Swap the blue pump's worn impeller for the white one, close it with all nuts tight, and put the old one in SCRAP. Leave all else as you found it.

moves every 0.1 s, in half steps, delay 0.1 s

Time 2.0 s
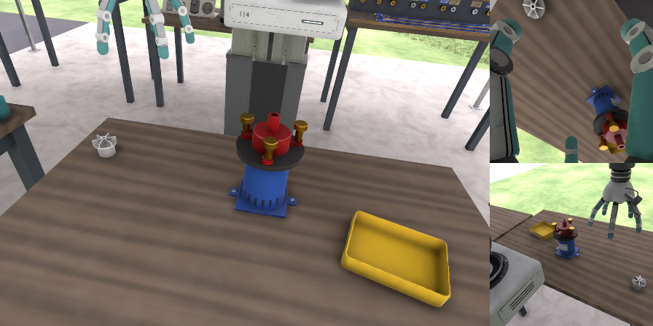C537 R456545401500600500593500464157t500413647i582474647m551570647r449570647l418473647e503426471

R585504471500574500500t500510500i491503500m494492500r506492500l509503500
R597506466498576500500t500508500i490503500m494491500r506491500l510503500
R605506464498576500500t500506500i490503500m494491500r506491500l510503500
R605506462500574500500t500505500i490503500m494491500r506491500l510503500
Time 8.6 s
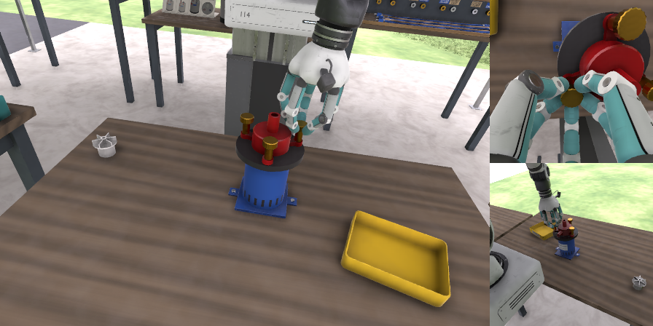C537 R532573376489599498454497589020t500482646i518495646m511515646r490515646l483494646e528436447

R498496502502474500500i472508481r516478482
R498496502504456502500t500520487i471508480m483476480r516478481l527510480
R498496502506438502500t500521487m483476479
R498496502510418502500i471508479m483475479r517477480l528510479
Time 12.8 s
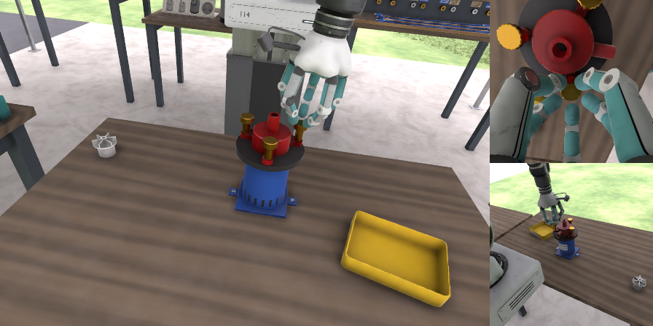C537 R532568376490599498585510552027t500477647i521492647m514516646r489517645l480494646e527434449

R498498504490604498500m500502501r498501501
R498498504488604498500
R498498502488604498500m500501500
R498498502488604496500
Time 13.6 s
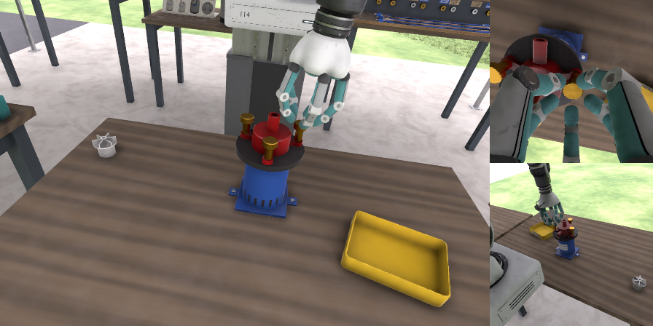C537 R532568376489599498551504414031t500476647i523492647m514519646r486519647l478493647e528434449

R498498502488604498500
R498498502488604496500
R498498502488604496500
R498498504490604496500
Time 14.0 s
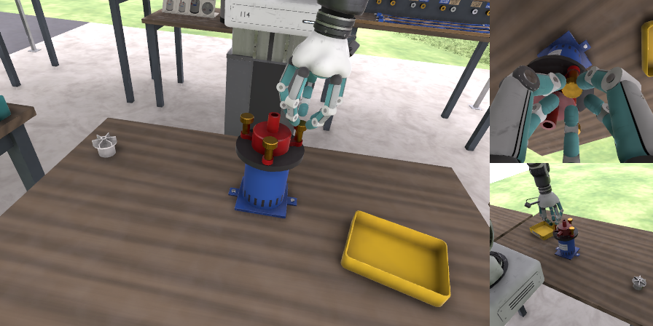C537 R532568376489599498466494406031t500476647i523492647m514519646r486519647l478493647e528434449

R498498504490604498500
R498498502488604498500
R498498502488604498500
R498498502488604496500
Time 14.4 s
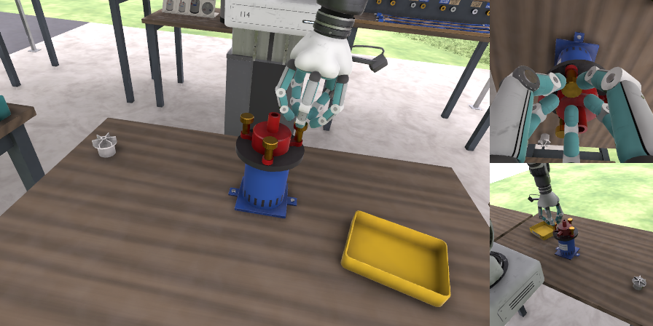C537 R532568376489599498410490459031t500476647i523492647m514519646r486519647l478493647e528434449

R498498502488602496500
R498498502490604498500
R498498502490604498500
R498498502488604498500
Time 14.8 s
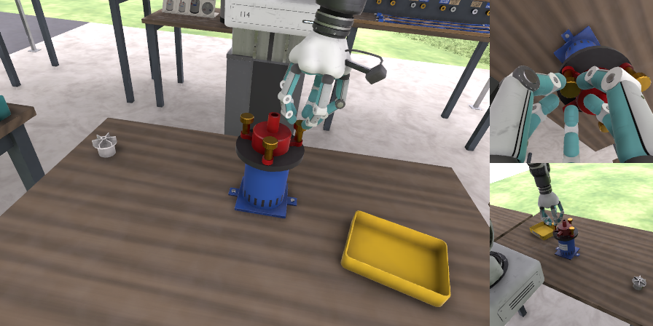C537 R532568376490599498407491535031t500476647i523492647m514519646r486519647l478493647e527434449

R498498504488604498500
R500504504490586498500
R500514502494554498500
R498518502498528498500
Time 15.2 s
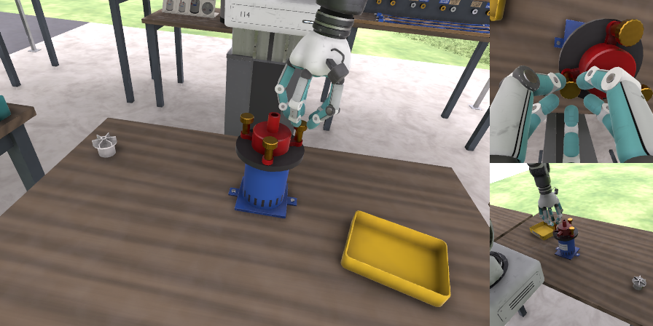C537 R532569376489599498446496584031t500476647i523492647m514519646r486519647l478493647e528434449

R498512502
R498506502
hold
hold
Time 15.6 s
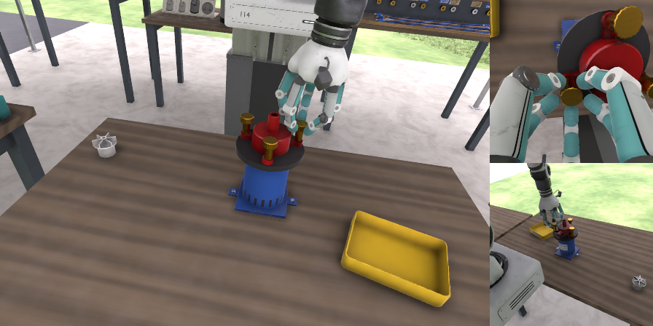C537 R532572376490599498457497590031t500476647i523492647m514519646r486519647l478493647e528436447

hold
Rt500503500i497501500m498497500r502497500l503501500
R498498502500498500500t500505500i496502500m497496500r503496500l505502500
R498498502500496500500t500505500i495502500r503496500
R498498502500494500500t500505500i495502500m497496500r503495500l505502500
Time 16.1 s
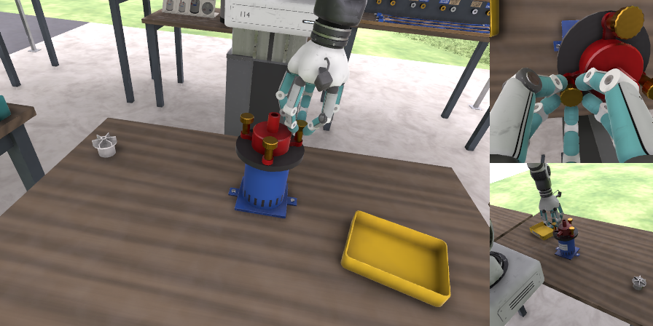C537 R532572376490599498456497590025t500480647i520494647m512517647r488516647l481494647e528436447

R498498502500486500500t500500499i499500500m500499500r502497500l500500499
R498498504502474500500t500507496i490503494m494491494r507491494l511503494
R498498504506444502500t500515492i481506488m488483488r513484487l520507488
R498498502508416502500t500520488i474508482m484478482r516479481l526509482
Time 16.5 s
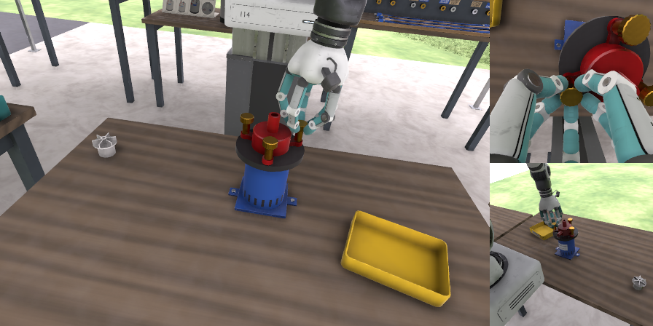C537 R532572376490599498436495576021t500481646i518494646m511515646r489514647l482494646e528436447

R498496502510402502500i475508483m485479483r516480483l525508483
R498496502510400502500t500518489
R498496502510398502500r515479483
R498496502510396502500m486478484l525506484
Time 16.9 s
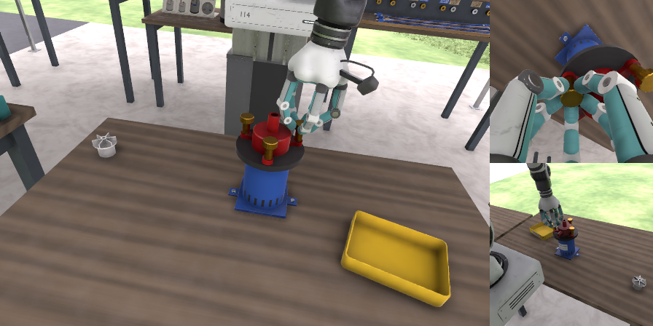C537 R532572376490599498401490512020t500482646i517495645m510516646r489514646l483495646e528436447

R498496502512394504500
R498496502512394504500
R498496504512394502500i477507485m487477483r516479482
R498496504512394502500
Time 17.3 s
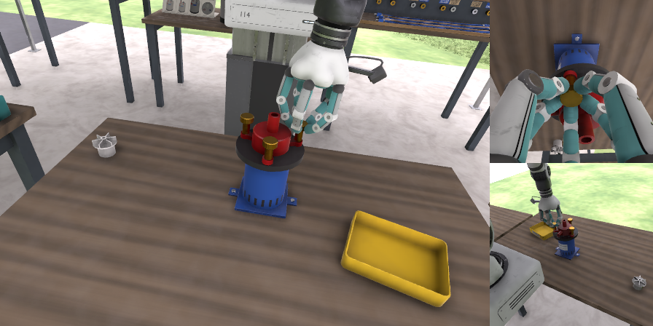C537 R532572376490600498423491437020t500482646i517495645m509516646r489514647l482495646e528436447

R498496504510394504500
R498496504510394504500i477506486m488477484r517479481l526507482
R498496504512394504500
R498496504512394504500
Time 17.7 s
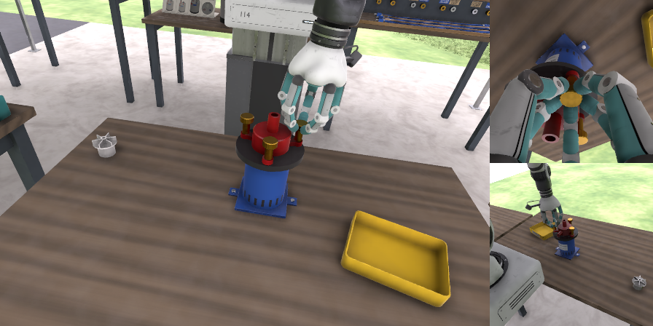C537 R532572376491600498482496402020t500482646i517495645m509515645r489514647l482494647e528435447

R498496504512394504500
R498496504510394506500i478506487m490478485l526508482
R498496504510394506500
R498496504512394504500
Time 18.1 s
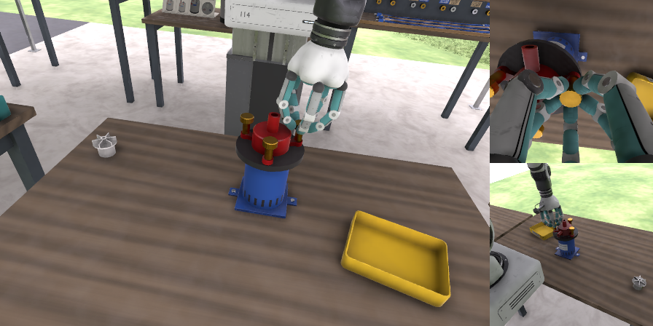C537 R533572376490600498558504419020t500481646i517494645m509515645r489514646l482494647e528436447

R496496504512394504500
R496496504510394506500m490480487r517481483
R496496504510394506500
R496496504510394504500
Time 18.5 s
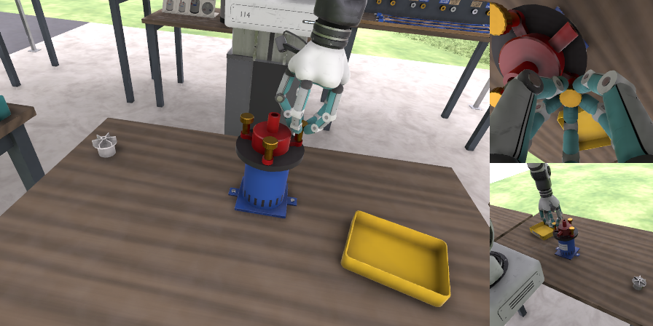C537 R533572376490600498599510495019t500481646i517493645m510514645r490513646l482494647e528436447

R496496504510394504500
R496496502510394504500
R496496502510394504500
R496496502508394504500t499520488i477509485r515481484l526507482
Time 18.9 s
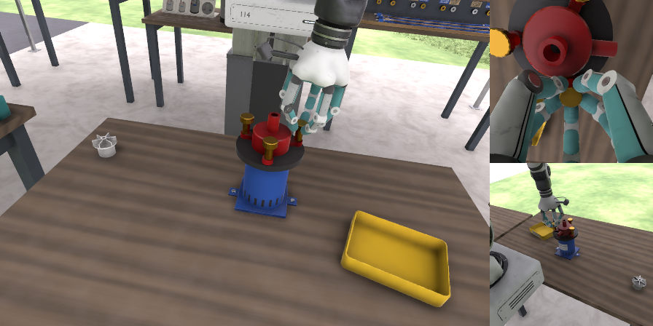C537 R533572376490600499572508569019t500481646i518493646m511514645r490514645l483495646e528436447

R496496502506414504500
R496496502504456502500l526506483
hold
hold
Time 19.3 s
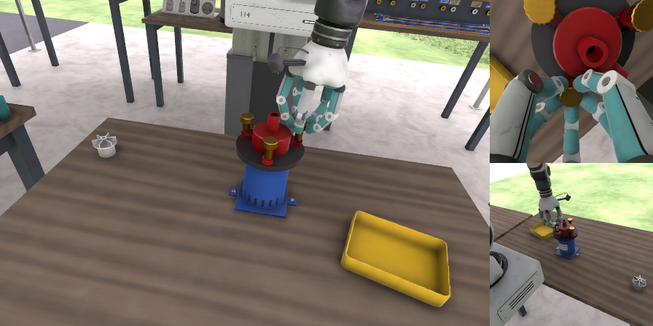C537 R533572376490599499540505591020t500481646i518493646m511514645r491514645l483495646e528436447

R496494502t500516491i480508488m490484490r511484488l521504487
R496490502t500506497i492503496m496494497r505493496l509502496
R496478502498512500500t500499500i500500499m500500499r501500500l500501500
R496470502496528498500i501500500m500500499r500501500l500500499
R498474502492560498500m501500499r500500499l500499499
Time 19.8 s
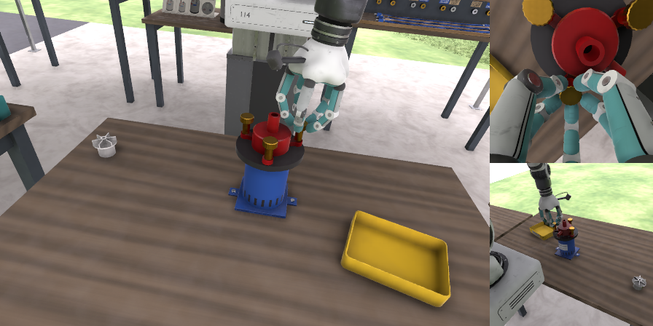C537 R532569376490600498548506587022t500480647i518493646m511514645r490516646l481495647e527434449

R498488502492590498500t500499500i502499500m501501500
R498498500492604498500t500496500i504499500m503504501r497504500l496498500
R498500500490606498500m502504501r496504501l496498501
R498500502490604498500m502504501
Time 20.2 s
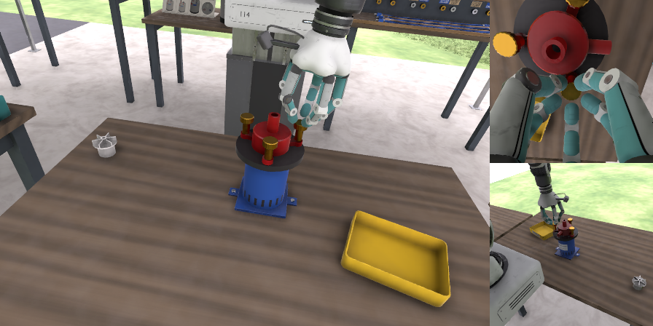C537 R532568376490600499594510532028t500477646i521492646m513517646r488517646l479493646e527434449

R500498504490604498500i502500501r498502501
R498498502490604498500l499500500
R498498502490604498500
R498498502490606496500
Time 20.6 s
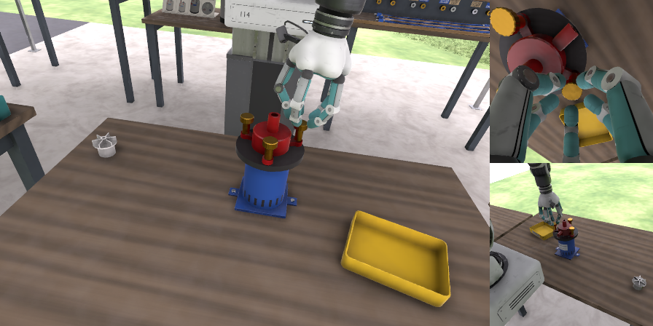C537 R532568376490600499593508465031t500476646i523492647m514519646r486519646l478493647e527434449

R498498502490606496500
R498498502490604498500
R498498502490604498500
R498498502490604498500
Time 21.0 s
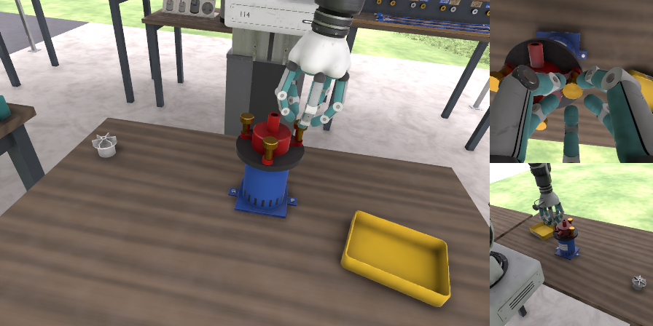C537 R532568376491600498531501405032t500476646i523492647m514519646r486519647l478493646e527434449

R498498502490604498500
R498498502490604498500
R498498502490606496500
R498498502490606496500
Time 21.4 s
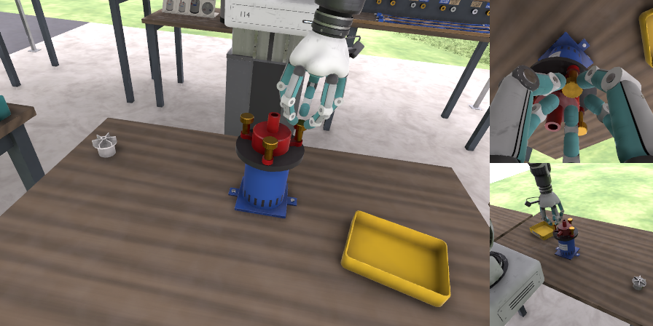C537 R532568376491600498454494411032t500476646i523492647m514519646r486519647l478493646e527434449

R498498504490604498500
R498498504490604498500
R500496502490604498500
R498496502490604498500
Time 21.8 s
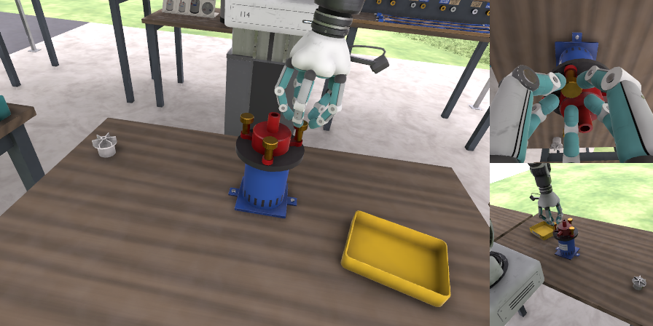C537 R532568376491600498408491462032t500476646i523492647m514519646r486519647l478493646e527434449

R498498502490604496500
R498498502490606496500
R498498502490606498500
R498498502490604498500
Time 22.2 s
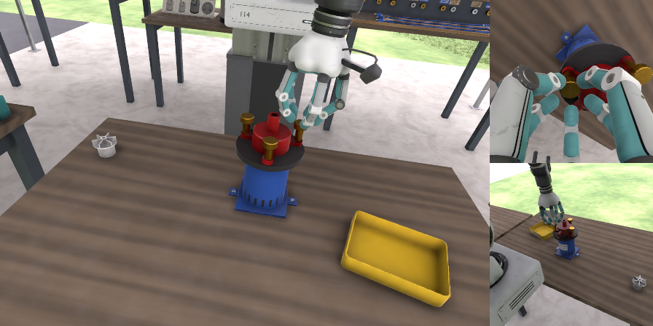C537 R532568376491600498413493548032t500476646i523492647m514519646r486519647l478493646e527434449

R500498502490604498500
R498504502492584498500
R498516504496552498500
R498518504498526498500
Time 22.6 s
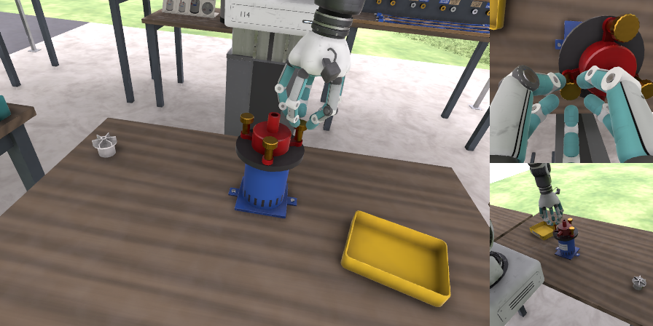C537 R532570376491600498456498590032t500476646i523492647m514519646r486519647l478493646e527435448

R498512502
R498506502
hold
hold
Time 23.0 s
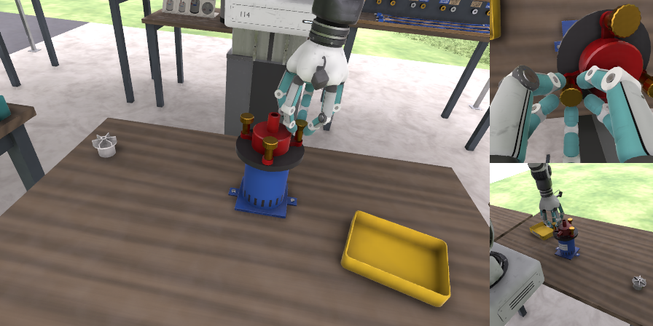C537 R532572376491600498459498591032t500476646i523492647m514519646r486519647l478493646e527435447

Ri499501499
Rt500504500i496502499m498498500r502497500l503501500
R498498502500498500500t500505500i495502500m498497500r503496500l504501500
R498498502500496500500t500505500m498497500r503496500l504501500
R500498502500494500500i496501500m497497500r503496500l505501500
R498498502502486500500t500499500i499500500m497497501r500500499l501500500
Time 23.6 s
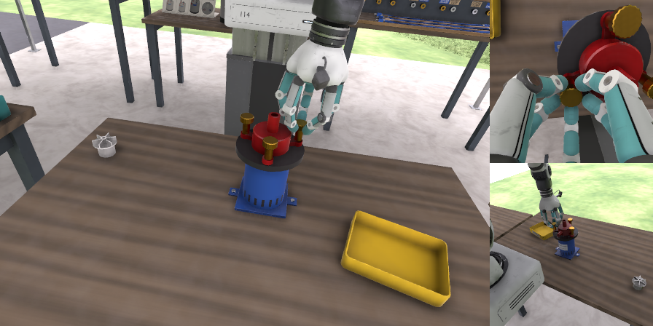C537 R532572376491600498457498590025t500480647i520494647m512517646r488516647l480494647e527435447

R498498502502474502500m499499500r500500499
R498498502504444502500t500508496i489503494m495492495r507491494l510504494
R500498502508414502500t500516492i479506488m489484488r513482488l520508488
R498498502508402502500t500520488i473509481m485478482r517477482l527510482
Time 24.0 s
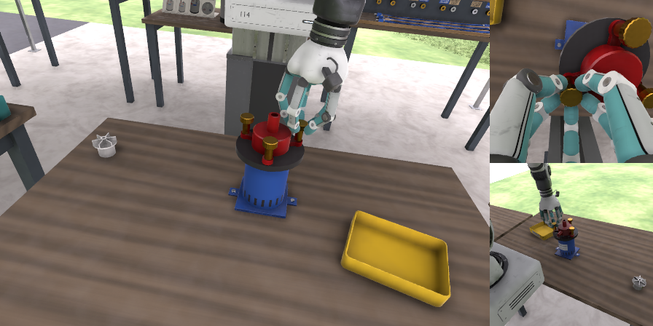C537 R532572376491600498431495572022t500481646i518494647m510516646r489515646l482493646e527436447

R498496502508400502500t500519489i474508482m486479483r516478483l525509483
R498496504510398502500i474508483
R498496504510398502500
R498496504510398502500
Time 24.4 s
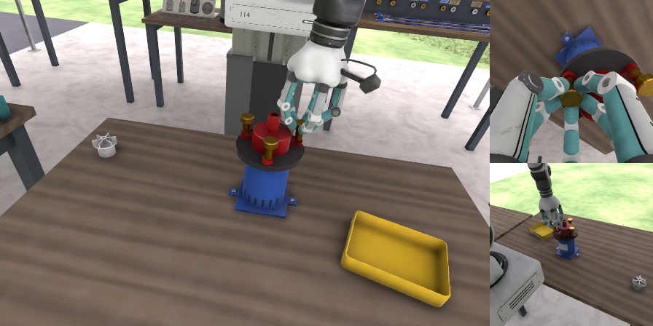C537 R532572376491600498400491504020t500482646i517495646m509516646r489515646l483493646e527435447

R498496504510398502500
R498496504510398502500
R498496502510398502500t500517490i476507484m488478484r517477482l525510483
R498496502510398504500
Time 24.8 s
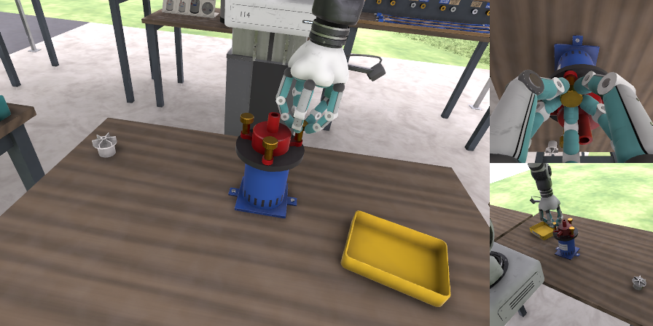C537 R532572376492600498420492441020t500482646i517495646m509516646r489515646l483493646e527435447

R498496504508398504500
R498496504508398504500
R498496502510398504500
R498496502510398504500i477506486m490478485r518478481l526511482
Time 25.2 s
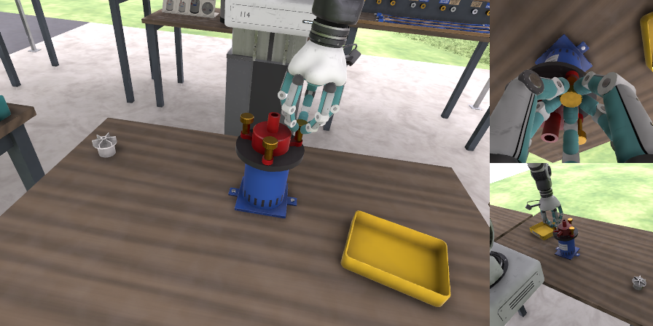C537 R533572376492600497493497400020t500482646i517495645m508516645r488514646l482493647e527435447

R496496502510398504500
R496496502510398504500
R498496502510398504500
R498496502510398504500t500518489m490479486
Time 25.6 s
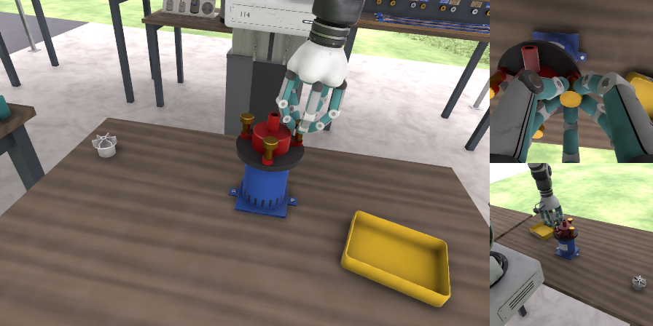C537 R533572376492600498564504424020t500482646i517495645m509515645r489514646l482493647e527436447

R498496502508396504500i477508485m490480487r518479482l526512481
R498496502508394504500
R498496502508394504500
R498496502510394504500
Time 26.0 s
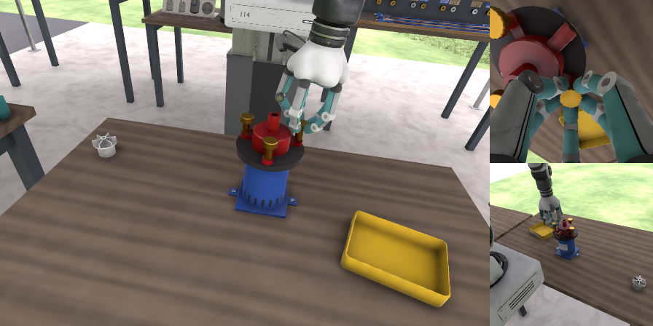C537 R533572376492600498599508492020t500481646i517494646m509515645r489514646l482493647e527436447

R498496502508392504500
R498496502508392504500
R498496502508394504500
R498496502508396504500
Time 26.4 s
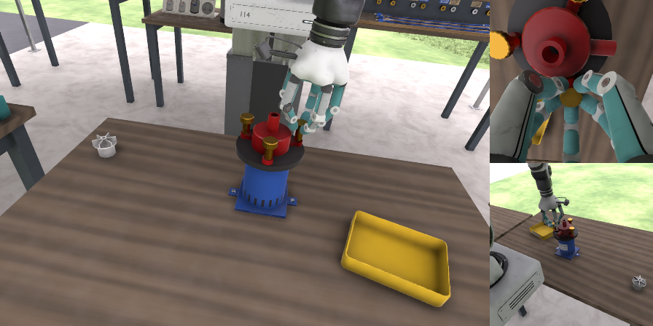C537 R532572376492600499580508559020t500481646i518494646m510514645r490514645l483494646e527436447

R498496502506430502500
R498496502502472502500t500519489i475510483r515478483l525510482
hold
hold
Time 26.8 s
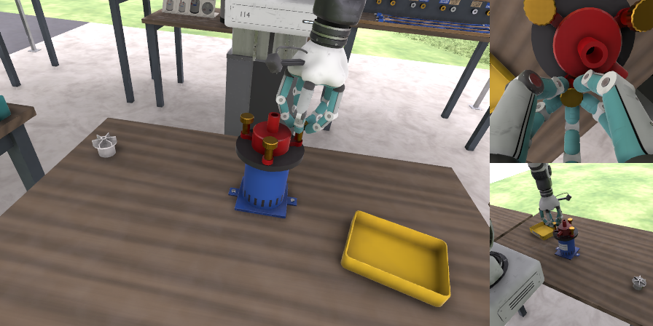C537 R533572376491600499540505591020t500482646i518494647m511514646r491515645l483494646e528436447

hold
hold
R498494502
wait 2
R496492502t500512494i484507491m492488493r509486491l516506491
R496488502498502500500t500502499i497501499m499498499r502497499l503501499
R496478502498510498500t500499500i501500500m501500500r500501500l499500500
R496470502498526498500m500500499
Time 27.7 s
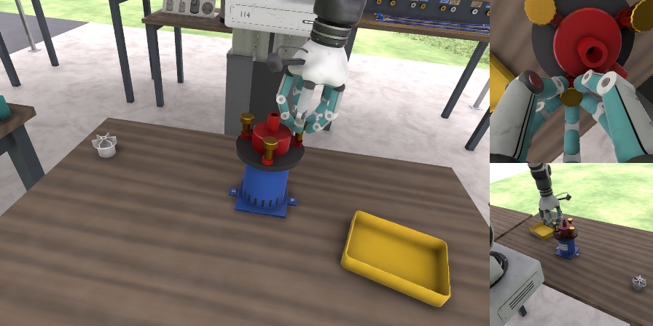C537 R532571376491600499541505591021t500481647i518493647m511515646r490515646l482494647e527435447

R498476502494558498500t500499499i501500499m500500499r500499499l500500499
R500492504492590498500t500497500i503499500m501502500r498501500l497499500
R500500502492604498500t500496500i504499500m502504501r497503501l496499500
R498500502492604498500m502503501r497503501l496499500
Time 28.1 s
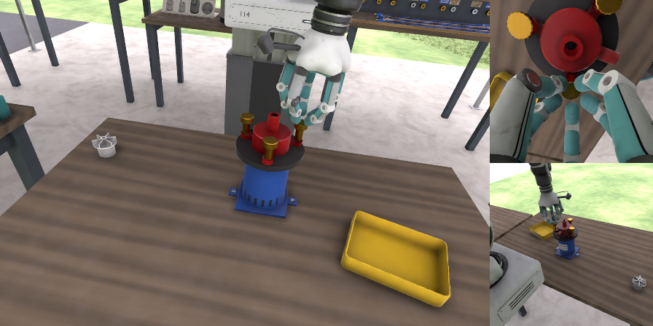C537 R532567376492600498581508558024t500479646i520493647m512516646r489516646l481493646e527434450

R498498502492604498500r497502500
R498498504492606498500m501501500
R498498502492606498500m501501500r499501500
R498498502492606498500
